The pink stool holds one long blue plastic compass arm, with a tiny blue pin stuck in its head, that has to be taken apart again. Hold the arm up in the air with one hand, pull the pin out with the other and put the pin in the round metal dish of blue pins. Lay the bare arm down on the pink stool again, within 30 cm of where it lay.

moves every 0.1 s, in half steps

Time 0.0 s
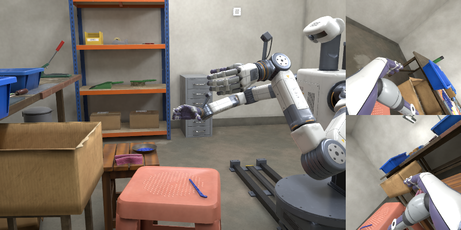C512 R514576621495512401405468500096t515488623i521606624m504606625r487607622l472604602e608566707 L527519491403511520519489598096t515512623i521394624m504394625r487393622l472396602e603577463

hold
B500500506
B500500520
B500500538
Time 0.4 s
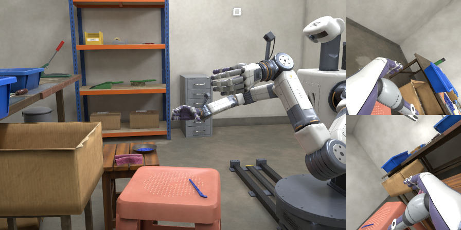C512 R512576616499512401405468497096t515488623i521606624m504606625r487607622l472604602e606566706 L530519486402511516515489598096t515512623i521394624m504394625r487393622l472396602e606577462

B500500554
B500500562
B500500563
B500500554
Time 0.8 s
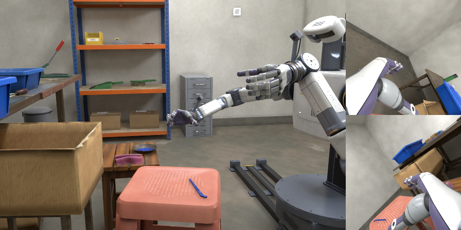C512 R508576588517512402407468480096t515488623i521606624m504606625r487607622l472604602e585566693 L549519464401510499498489599096t515512623i521394624m504394625r487393622l472396602e626577453

B500500540
B500500521
hold
hold
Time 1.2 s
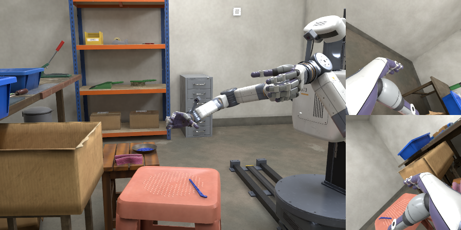C512 R508576579522512403409468475096t515488623i521606624m504606625r487607622l472604602e577566687 L555519457401511494492489599096t515512623i521394624m504394625r487393622l472396602e636577450

hold
hold
hold
Lm500503500
Li498500500m500520498r500513502l500503502
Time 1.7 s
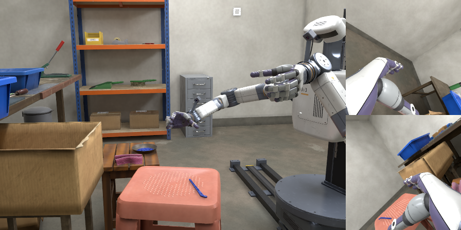C512 R508576579522512403409468476096t515488623i521606624m504606625r487607622l472604602e577566687 L555519457401511494492489599096t515512623i521394624m504394625r487393622l472396602e636577451

Li496500500m500547483r501546492l502524507
Li495500500m502555459r502561468l506556494
Lm502538454r502549450l507561465
Li498500500m502515468r501520454l504537454
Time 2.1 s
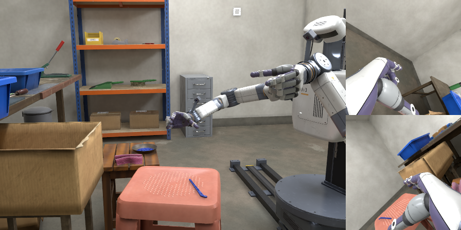C512 R508576579522512403409468476096t515488623i521606624m504606625r487607622l472604602e577566687 L555519457401511494492489599072t515512623i516396624m506455582r490460582l478460584e636577451

Lr501504475l501509465
Ll500499488
Rt500502501i500498501m500498500r500498500l500498501 Lt500498501i500502501m500500499r501500498l501499495
R490496498499504496500t500512501i500488501m500488500r500488500l500491505 L496508501497502497500t500488501i500511501
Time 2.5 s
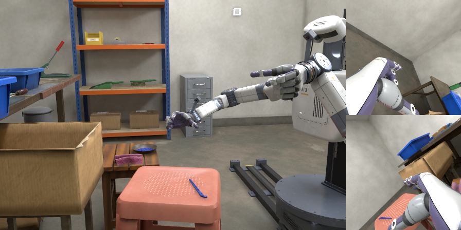C512 R508576579521512403409468476096t515489624i521604625m504605625r487605622l472603603e577566687 L555519457401511494492489599070t515511623i515396624m506457575r490460566l479461561e636577451

R476492494498510489500t500511501m500488500l500492504 L493518504496506493500
R458486489497516481500t500513500i500488500m500488500r500489500l501493503 L487534503494510487500t500487501i500513497
R446482487497522476500t500511500i500489500m500488500r500488500l501489503 L486542505491514484500i500513488
R441482485496524471500t500513500i500488500m500488500r500488500l500487502 L480550507490516482500t500497498i500514483
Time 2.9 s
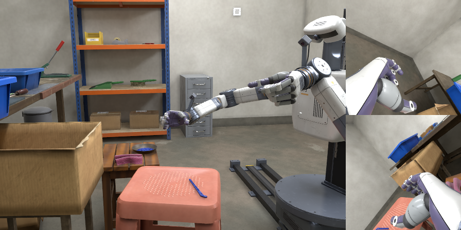C512 R499573577511508401403480488066t515506624i521587626m504588625r488588622l473587610e575566685 L552526459402519500499494600045t515497625i516417618m506456575r490460566l479461560e639579450

R443484483496524469500t500514500i500489500m500488500r500488500l499489500 L478552508490516480500t500494493i501511487
R449488484498522467500t500512500i500489500m500488500r500488500 L477556507490516480500t500490485i501510494e526504490
R451490484498522467500t500510500i500488500m500488500r500488500l500492499 L477556507489518478500t500490484i501510499
R459494483499520466500t500509500i500488500m500488500r500488500l500488500 L478556508489518478500t501490488i502513499
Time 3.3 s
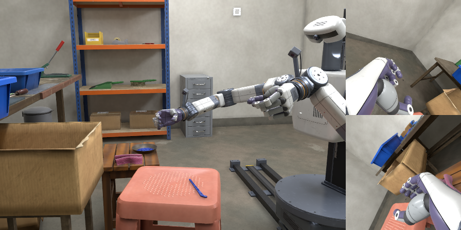C512 R488571574498505400400503503037t515520624i521572626m504572625r488573622l473575609e570565681 L548538461406534510510501599027t516485610i517430608m506456575r490460566l479461560e643581448

R463498482501516465500t500509500i500494500m500489500r500489500l500489500 L477554510489518478500t501490495i501512500
R471496483501514465500t500508500i500494500m500495500r500494500l500495500 L477554510490518480500t501490498i501510500
R477498480502514463500t500503500m500497500r500497500l500498500 L477554510490518480500t501490499i500505500
R486504478504512462500i500498500 L478556508490518480500t501492500i501503500
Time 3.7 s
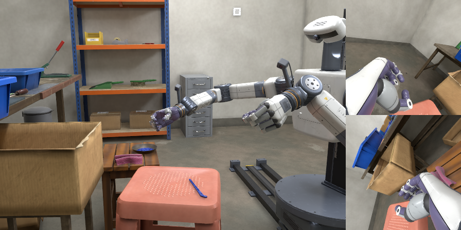C512 R483571570490507401404524511022t515528625i521565626m504565626r488565622l472567609e565558677 L544548463413546517521505598011t517474606i518441608m506457574r490460566l479461560e646582448

R492504478505508461500t500505499i500496499m500497499 L477554507487516479500t500492500i500502500
R500504476505506461500t500501500i500498500m500499500 L475556508489516478500t500492500e502492496
R507502475507504462500t500501500i500499500 L475554511490518480500t500500499i500504498m500500499r500500499l500500499e500494497
R516502473508502464500i500501500 L477554510490518480500t500504500i500500499m500500499r499500500l500499500
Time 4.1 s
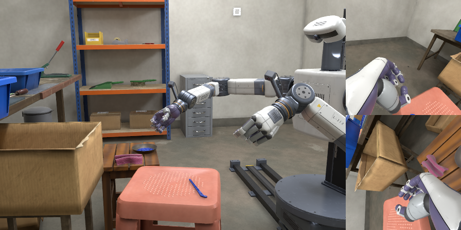C512 R483572565488514402416551518018t515530624i521563625m504563625r488565622l472566609e561549673 L539561465425561523535509593002t517467606i519444607m506457574r490460566l479461559e646581448

R522500473510500462500e485466476 L477556510489518478500t500498500m500499500l500499500e496502501
R529500472511498461500e486468478 L475554508487516479500t500497500i500499501m500500501l500500501e493498501
R534498472511496461500 L475556511489518478500t500496500l500501500e486498505
R541498474512494463500 L475556511490518480500t500499499i500502499e484500506
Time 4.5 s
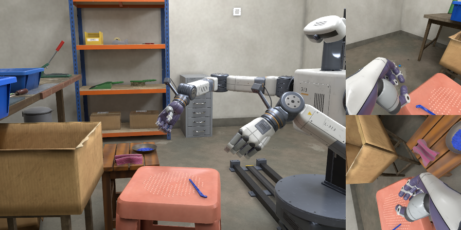C512 R489572560494524403432570521019t515530624i521563625m504563626r488565622l472566609e558543668 L534573467438574526548509587000t517465606i519443608m506457574r490460566l478461560e644581448

R546496476514492464500 L475556511490518480500t501494496i501507496m500500497r500499498l500500497
R552492478515490466500 L477556510489516481500t500501500i500501500m500500499r501500500l501500500
R558492478515488466500 L475558511489516478500t500500501i499498501m500500501
R562488483515486466500 L474560510489516478500i499496502m500500502r500500501
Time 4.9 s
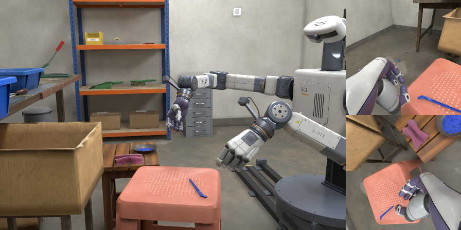C512 R500571556508533406449582525019t515530624i521563625m504563626r488565622l472566609e556539664 L530585469452584527559508580000t517464606i519444607m506457574r490460566l479461560e640581450

R565486486516486467500 L474562510490518480500
R566480490516484470500 L477566510490516482500
R568480493517482471500e494474481 L480570510491514484500
R560480495514484474500 L487562506492508488500
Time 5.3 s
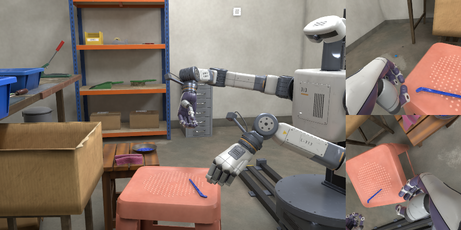C512 R515568554525540412464588530019t515530624i521563625m504563626r488565622l472566609e554535660 L526598471466591525568505573000t517464606i518443608m506457574r490460566l479461560e636582453

R550482496513486478500 L495552504
R533490498509490486500 L500534500
hold
hold
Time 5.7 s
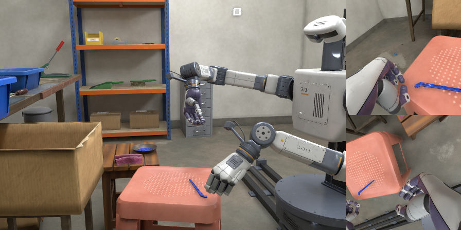C512 R520566554533542416470589533019t515530624i521563625m504563626r488565622l472566609e554533658 L526604471467591525569505573000t517464606i518443608m506457574r490460566l479461560e636585454

hold
hold
L494500505496502495500
L488500511491502489500
L482500519483502483500
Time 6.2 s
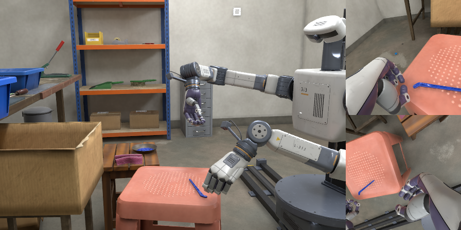C512 R520566554533542416470589533019t515530624i521563625m504563626r488565622l472566609e554533658 L524604472472594521569505572000t517464606i518443608m506457574r490460566l479461560e633584455

L477500523479502479500
L474500525475502477500
L473502527473502476500e434466534
L474508525475500477500
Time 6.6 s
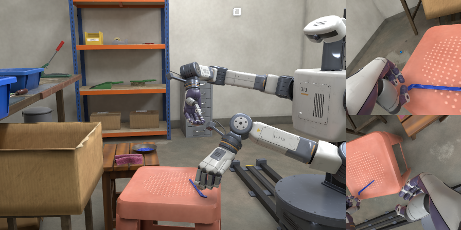C512 R520566554533542416470589533019t515530624i521563625m504563626r488565622l472566609e554533658 L520605477487599505571505570000t517464606i518443608m506457574r490460566l479461560e621579461

L476512521477500477500
L483520515484500485500
L492522507
L500518500499500498500
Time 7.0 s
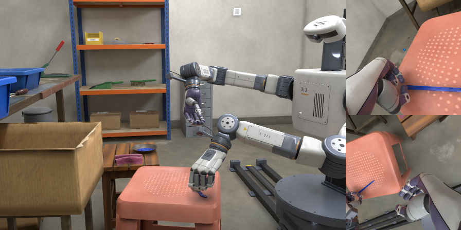C512 R520566554533542416470589533019t515530624i521563625m504563626r488565622l472566609e554533658 L517608479496600496572505570000t517464606i518443608m506457574r490460566l479461560e614576467

hold
hold
hold
L501502502
L501504504
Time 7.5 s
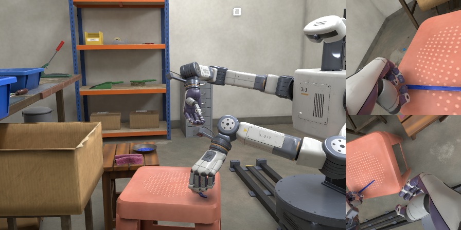C512 R520566554533542416470589533019t515530624i521563625m504563626r488565622l472566609e554533658 L518609479496600496572505570000t517464606i518443608m506457574r490460566l479461560e614577467

L501506504500502500500
L501506504
L501508502
L501508502
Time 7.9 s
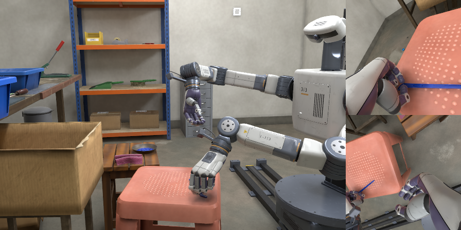C512 R520566554533542416470589533019t515530624i521563625m504563626r488565622l472566609e554533658 L518610479496600496572505569000t517464606i518443608m506457574r490460566l479461560e614577467

L500508500
L500506500
L500506500
L500500500
hold
Lt500500501
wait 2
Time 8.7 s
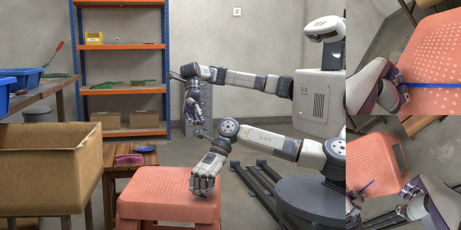C512 R520566554533542416470589533019t515530624i521563625m504563626r488565622l472566609e554533658 L518611479496600496572505569000t517463606i518443608m506457574r490460566l479461560e614578467

hold
Lt500496500i501505500
L498502501
L498504501t500496500i500505500
Lt500499499i500501499
L500506500t501497498i501503498m500500498r500500498l500499498
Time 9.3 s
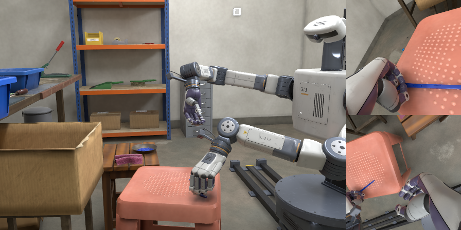C512 R520566554533542416470589533019t515530624i521563625m504563626r488565622l472566609e554533658 L518611480496600496572505569000t517460607i519446608m506457574r490460566l479461560e614578467

Lt501495496i501505496m500500497r500500497l500500497
Lm500500497r500500497
Lt501494497m500500497r500500497l501500497
L503506500m500500497r500500497
Lm500500497r500500497l501499498
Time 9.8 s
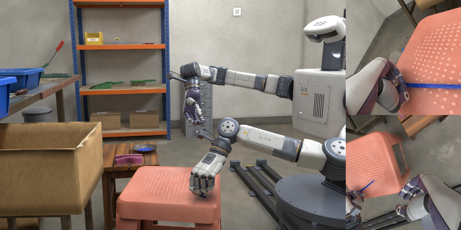C512 R520566554533542416470589533019t515530624i521563625m504563626r488565622l472566609e554533658 L518611480496600496572505569000t517460606i519446607m507456569r490460561l479461555e614578467

L500506500500500500500m500500497r500500497l500500498
L500506500
Lm500500497r500499497l500500498
hold
Lm500500497l500499498
hold
Lm500499498r500499499l500499499
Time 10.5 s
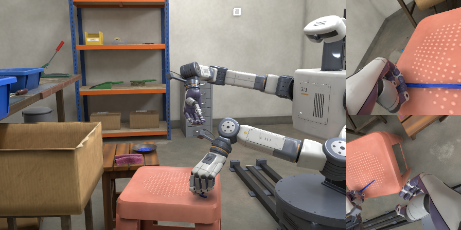C512 R520566554533542416470589533019t515530624i521563625m504563626r488565622l472566609e554533658 L518611480496600496572506569000t517460606i519446607m507456564r490459557l478459551e615578467

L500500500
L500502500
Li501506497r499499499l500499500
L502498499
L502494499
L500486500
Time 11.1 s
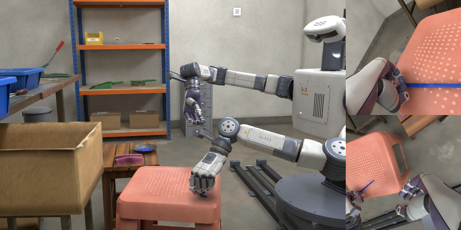C512 R520566554533542416470589533019t515530624i521563625m504563626r488565622l472566609e554533658 L518611479496600496572505569000t517460606i519446608m507455563r490458556l478458551e614578467

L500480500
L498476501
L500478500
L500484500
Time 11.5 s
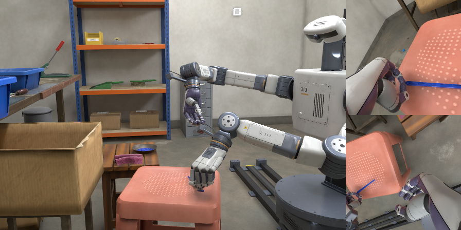C512 R520566554533542416470589533019t515530624i521563625m504563626r488565622l472566609e554533658 L518607480496600496572505569000t518459606i519447607m507455563r490458556l478458551e614576467

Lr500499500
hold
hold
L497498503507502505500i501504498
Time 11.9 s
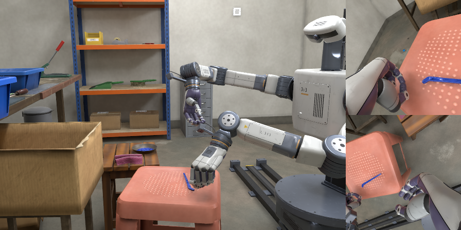C512 R520566554533542416470589533019t515530624i521563625m504563626r488565622l472566609e554533658 L518606480496600497572505569000t518459605i519448607m507455563r490457556l478458551e614576467

L495496507513506512500t500499499i500501499m500501504r500501502l501502502
L494494508521508518500t500503501i500496501m500501509r500502506l501502506
L494494511527510522500t500504501i499495501m500501507r500502509l501502507
L492492512530512525500t500504501
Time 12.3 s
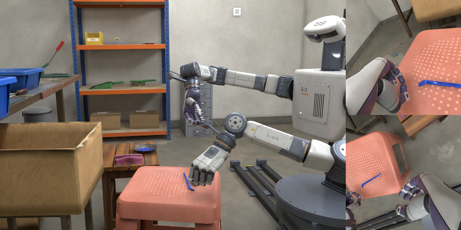C512 R520566554533542416470589533019t515530624i521563625m504563626r488565622l472566609e554533658 L516605482484598512576504565000t518462606i519444608m507457571r490459563l479461557e618579464

L492492512530512525500m500500502r500501504l500501502
L494492511524510521500m500500502l500500502
L494496508520506517500m500500502l500500501
Lm499500502
